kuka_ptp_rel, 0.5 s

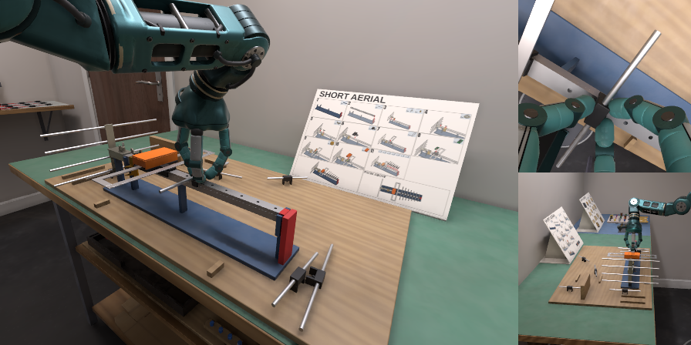R joints 13 41 53 43 -104 80, 580 -28 126, 1 6 -100, 7 -100 -6, 13, tips 0 -19 152, 11 7 151, -11 6 150. Torso joints 767. Base. Camera 268 -361 315, 77 51 -38, 56 -82 5

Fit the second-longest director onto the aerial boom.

PTP_REL {A1 -0.02, A2 -0.06, A3 0.14, A4 0.01, A5 -0.04, A6 0.06}
GRIP(19.9)
SET_thumb({thumb_x 0.0, thumb_y -13.0, thumb_z 4.0})
SET_index({index_x 8.2, index_y 9.7, index_z 3.4})
SET_middle({middle_x -1.5, middle_y 5.8, middle_z 1.4})
